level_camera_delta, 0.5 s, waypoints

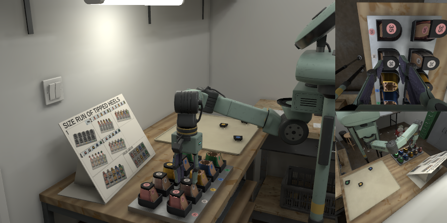R 51 507 968, 0 100 0, -89 0 45, 39. Base. Camera 1451, -1 29 96, 100 2 0

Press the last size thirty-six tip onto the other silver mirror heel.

R500500500500500500516 B500500500
